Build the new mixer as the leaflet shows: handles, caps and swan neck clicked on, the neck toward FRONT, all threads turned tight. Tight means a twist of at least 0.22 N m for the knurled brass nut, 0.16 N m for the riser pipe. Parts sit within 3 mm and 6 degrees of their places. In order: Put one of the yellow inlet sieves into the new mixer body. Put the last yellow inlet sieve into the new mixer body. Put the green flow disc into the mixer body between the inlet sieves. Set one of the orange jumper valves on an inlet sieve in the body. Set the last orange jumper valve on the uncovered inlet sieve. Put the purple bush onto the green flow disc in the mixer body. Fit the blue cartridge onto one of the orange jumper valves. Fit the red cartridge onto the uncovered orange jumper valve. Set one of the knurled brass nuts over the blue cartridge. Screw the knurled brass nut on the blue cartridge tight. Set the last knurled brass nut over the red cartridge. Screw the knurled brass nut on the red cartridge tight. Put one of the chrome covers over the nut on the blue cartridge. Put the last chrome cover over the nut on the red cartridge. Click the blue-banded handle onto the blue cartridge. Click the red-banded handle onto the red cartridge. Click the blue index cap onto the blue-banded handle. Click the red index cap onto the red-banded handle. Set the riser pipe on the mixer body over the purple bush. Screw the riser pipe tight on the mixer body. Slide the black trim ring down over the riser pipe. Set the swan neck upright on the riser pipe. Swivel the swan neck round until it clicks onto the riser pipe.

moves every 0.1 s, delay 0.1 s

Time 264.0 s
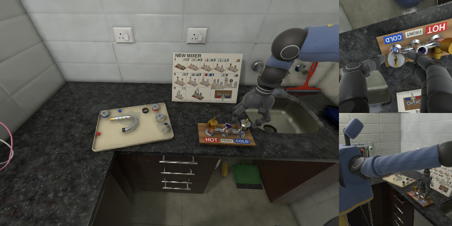C543 R587620369500600500405500532053t500462677i515537678m485538678e672509309 E494544

R497466500e500489493
R489466502500501500500e496485499
R479473504e489482509
R466485509500501500500e478480523
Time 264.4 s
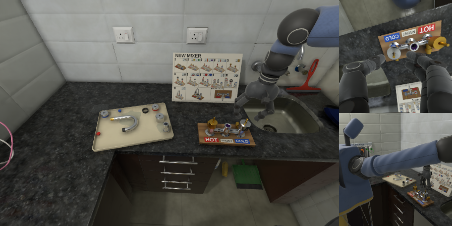C543 R583608370500600501406500533053t500462677i515537678m485538678e669501310 E494544

R454496512500502500500e469480535
R444502514500502500500e462481543
R439505515500502500500e457484546
R437505516500503501500e454488545
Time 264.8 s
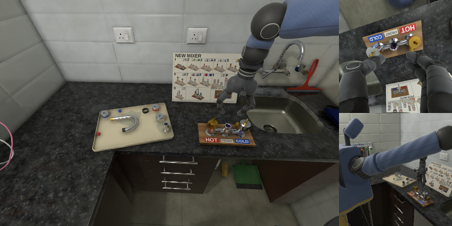C543 R561608376501600500407501536053t500462677i515537678m485538678e651491328 E494544

R437505515500503501500e453492543
R436504515500503501500e452495542
R437505516e451497539
R437505516501502502500e450499535
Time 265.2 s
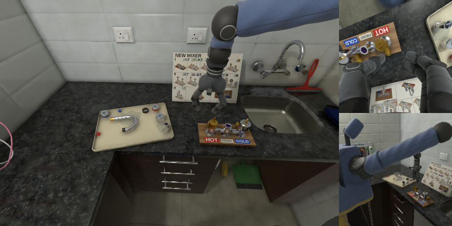C543 R534610383501600500408501539053t500462677i515537678m485538678e628487346 E494544

R437505516501503502500e449502533
R437505516501503501500e447504532
R437505516501503501500e446506529
R438505516500503501500e447507526
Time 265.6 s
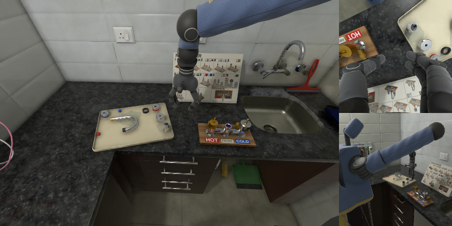C543 R508613390501600500410501543053t500462677i515537678m485538678e603487360 E494544

R441505515e448509523
R451510513501502501500e458511519
R463517509e468516516
R479525505e481520513
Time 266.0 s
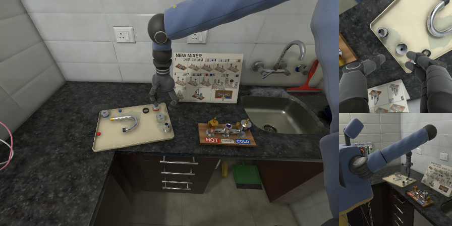C543 R487618395501600499411501546053t500462677i515537678m485538678e583490368 E494544

R491530502e491522511
R497525500
R499516499
R500508499
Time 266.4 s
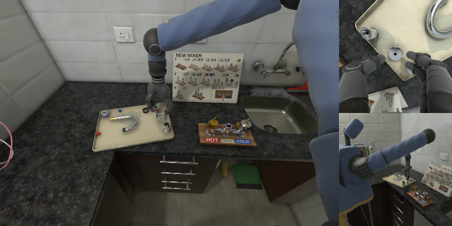C543 R484629396500600500411500546053t500462677i515537678m485538678e579497371 E494544

R499504499
R499502499
hold
hold
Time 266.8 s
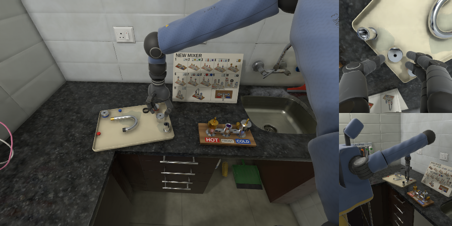C543 R484631396500600500411500546053t500462677i515537678m485538678e579498372 E494544

hold
hold
hold
hold
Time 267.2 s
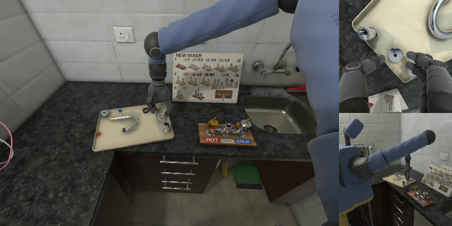C543 R484630396500600500411500546053t500462677i515537678m485538678e579498372 E494544

hold
R500503498500501500500
R501508498
R501514498
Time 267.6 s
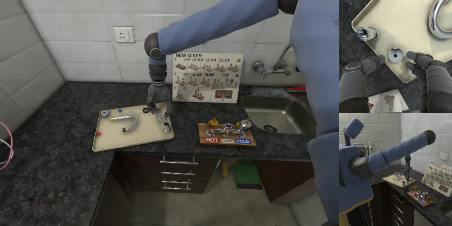C543 R484632396500600500412500547053t500462677i515537678m485538678e580500372 E494544

R500517498e496512505
R499515499e496509504
R499509499
hold
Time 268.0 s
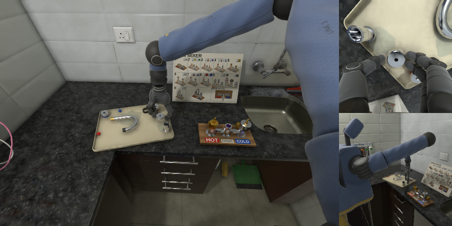C543 R484639395500600500412500547053t500462677i515537678m485538678e579503373 E494544

hold
R499498499
Rt500505500i500495500m500494500
hold
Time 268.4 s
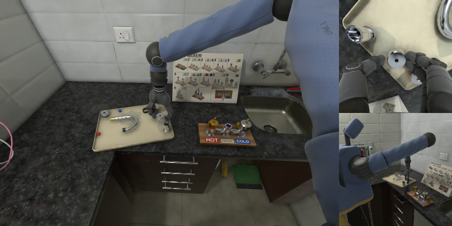C543 R484639395500600500412500547052t500462677i515537678m485537678e579503373 E494544

Rt500505500i500495500
Rt500505500i500495500m500494500
Rt500505500i500495500m500494500
Rt500499500i500499500
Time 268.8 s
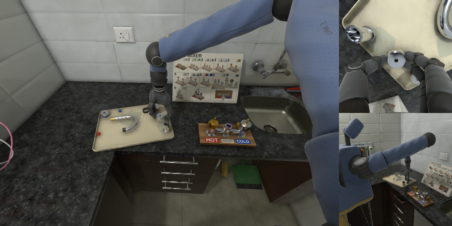C543 R484639395500600500412500547041t500468677i515532678m485530678e579503373 E494544

Rt500503499i500497499m500497499
Rt500511497i500492498m500493498
Rt500520494i500487496m500488496
Rt500521493i500485496m500486496
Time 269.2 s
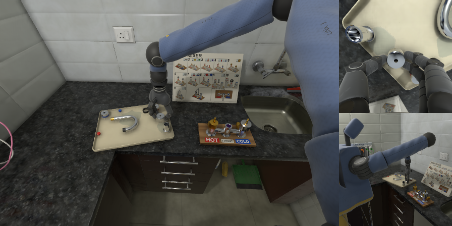C543 R484639395500600500412500547039t500468677i515531678m485529678e579503373 E494544

Rt500520493i500484495m500485495
hold
hold
R500494499
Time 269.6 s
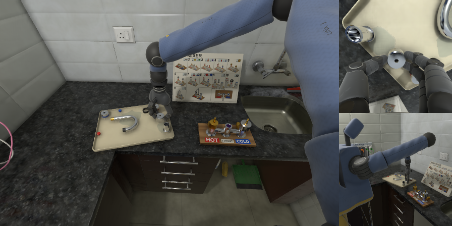C543 R484639395500600500412500547037t500470676i515531678m485528678e579503373 E494544

R502487498
R510480494
R521476490
R534473485500499500500e536483484
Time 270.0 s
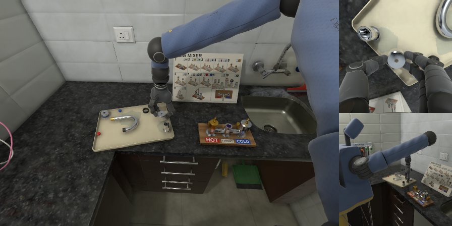C543 R488633394500600500412500547037t500470676i515531678m485528678e582501372 E494544

R544471481e546481479
R550470479e552483475
R552470478e554485471
R553470478499499499500e554487468
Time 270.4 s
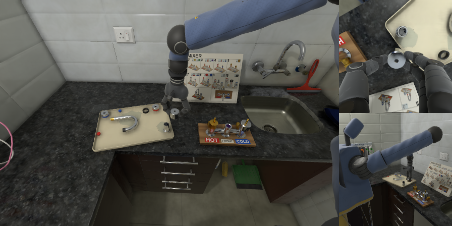C543 R507622387499600501411499546037t500470676i515531678m485528678e601493363 E494544

R552470477e554488465
R552470478e553491463
R552470478499499499500e552493460
R548472479e548495460
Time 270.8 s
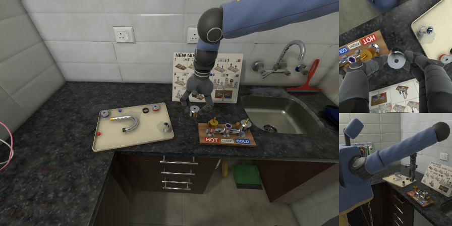C543 R533607377499600501411499545037t500470676i515531678m485528678e631486343 E494544

R543475482e542498463
R534483485499500499500e532502471
R524493489e523504480
R514503494
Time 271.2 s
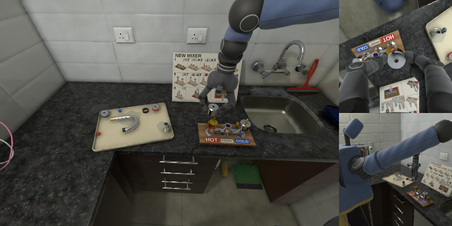C543 R547601371498600500410498544037t500470676i515531678m485528678e643485333 E494544

R506508497
R501508498
R499504498
hold
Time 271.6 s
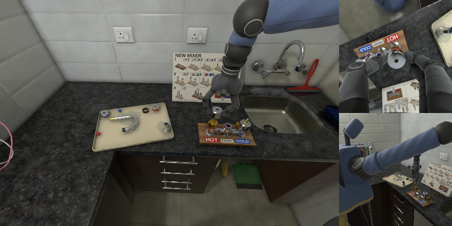C543 R550604370499600500410499544037t500470676i515531678m485528678e647488331 E494544

R499499499
hold
hold
hold
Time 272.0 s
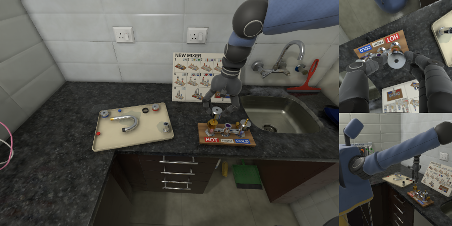C543 R550604370499600500410499544037t500470676i515531678m485528678e647488331 E494544

hold
hold
R500502499500500502500
R501507500499499503500
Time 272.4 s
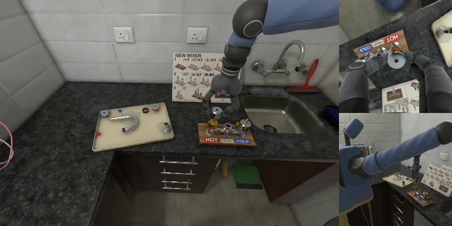C543 R550604370499600500410499544037t500470676i515531678m485528678e647488331 E494544

R501512500
R500515500499500501500
R499516499
R499515498e501508504
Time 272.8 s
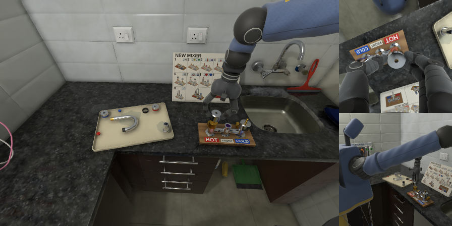C543 R551611371496600498410497544037t500470676i515531678m485528678e649494332 E494544

R499512498
R499507498
R499505499
R499504499
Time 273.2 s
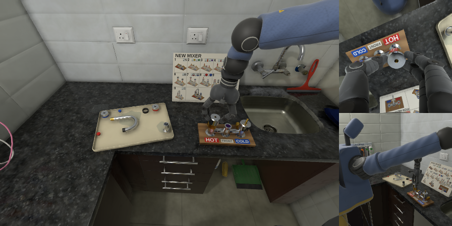C543 R551616371496600498410497544037t500470676i515531678m485528678e649495334 E494544

R499502499
hold
hold
R499502498
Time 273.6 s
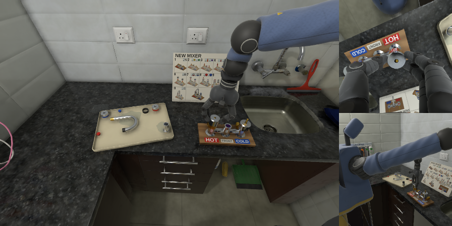C543 R551617371496600498410497544037t500470676i515531678m485528678e648496334 E494544

R499505499
R499508499
R499510499
R499509499
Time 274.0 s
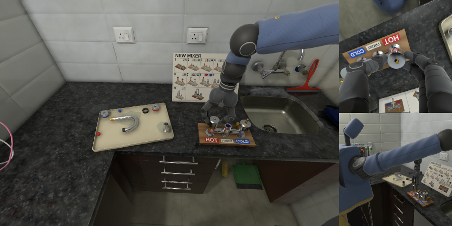C543 R551621371496600498410497544037t500470676i515531678m485528678e648498335 E494544

R499507498t500515496i500488497m500489497
R499503498t500505499i500496499m500496499
Rt500499500i500501500m500501500
Rt500498500i500502500m500502500
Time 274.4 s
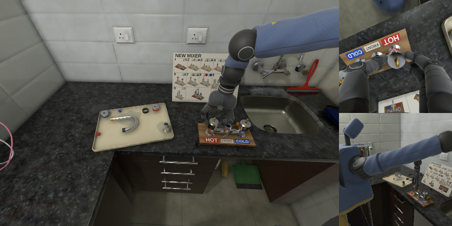C543 R551623371496600498410497544039t500469676i515531678m485529678e648499336 E494544

Rt500497500i500503500m500503500
Rt500496500i500504500m500504500
Rt500495500i500505500m500507500
Ri500503500m500505500
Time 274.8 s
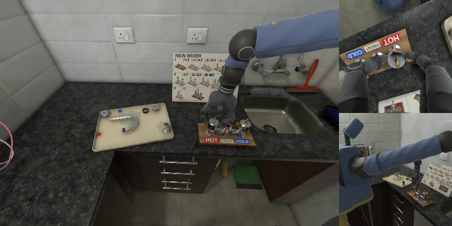C543 R551623371496600498410497544046t500465676i515535678m485533678e648499336 E494544

hold
hold
R499498499
R499493499
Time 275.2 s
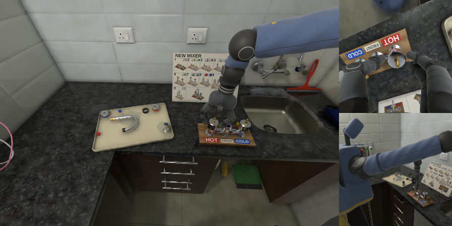C543 R551623371496600498410497544052t500462676i515537678m485537678e648499336 E494544

R499486499e501492494
R498474499
R496465498
R488466499500502499500
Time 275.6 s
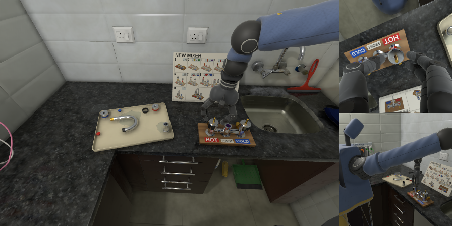C543 R550613370496600498410497544053t500462676i515537678m485537678e649494333 E494544

R477475501500504499500t500502500i500497500m500497500
R462489502500506499500t500505499i500496499m500496499e469485521
R449500502500508499500t500502500i500497500m500498500e458488531
R440505502500510499500t500506499i500495499m500495499e448492537
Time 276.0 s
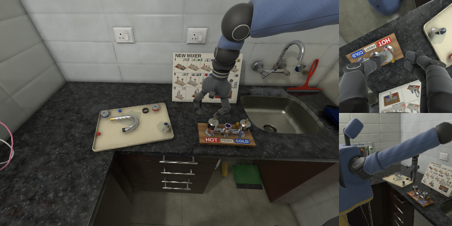C543 R535608371497600499414498552047t500465676i515534678m485534678e634487341 E494544

R435507502500510499500t500499500i500500501m500500501e444496538
R434507503501511499500e440499537
R434507504501511500500e440502534
R434508506501511500500t500499501m500501500e440505531
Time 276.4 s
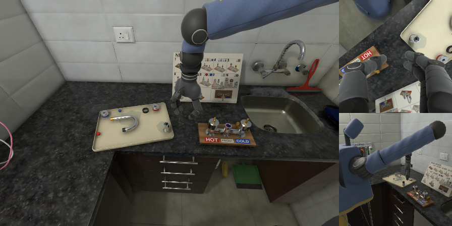C543 R508611373500600499424500565047t500465676i515534679m485534679e607484357 E494544

R434508510501511500500e440507528
R435508513501511500500e441511525
R436507515500511501500e443510520
R437508517500511501500
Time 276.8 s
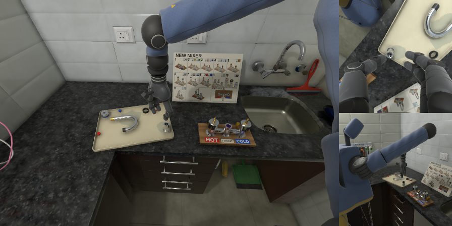C543 R484615377501600500434501575047t500464677i515534679m485534678e586486365 E494544

R437507519501511501500
R437508519501511501500e443515512
R437508520501511501500
R437507520501511501500
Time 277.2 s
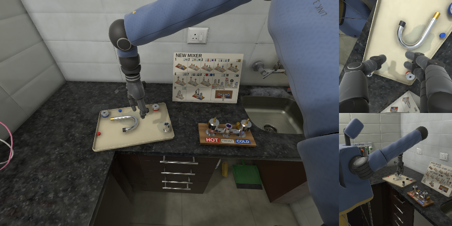C543 R453619385501600499449501586047t500464677i515534679m485534678e553493371 E494544

R438507520501511501500e441519504
R438508520502511501500e440518500
R438507520502511501500e439520497
R439507519501511501500e440523495
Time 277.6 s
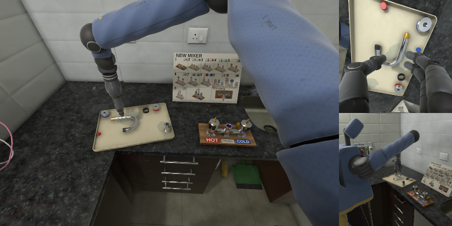C543 R426623393500600499464501593047t500464677i515534679m485534678e526500371 E494544

R443507518501510500500e441521491
R453510515502508500500
R465512512502506501500
R481513508
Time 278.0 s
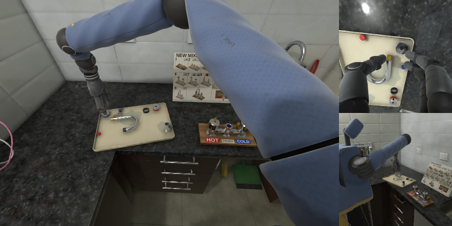C543 R407627399501600499475501597047t500464677i515534679m485534678e508507368 E494544

R494513504501502501500
R500508502
R501504500
hold
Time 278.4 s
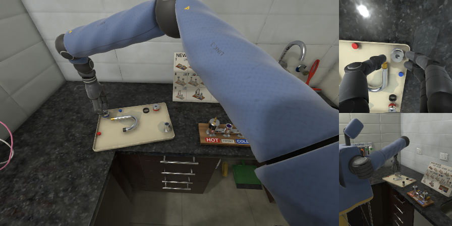C543 R403632401500600500478500598047t500464677i515534679m485534678e502513367 E494544

hold
hold
hold
hold
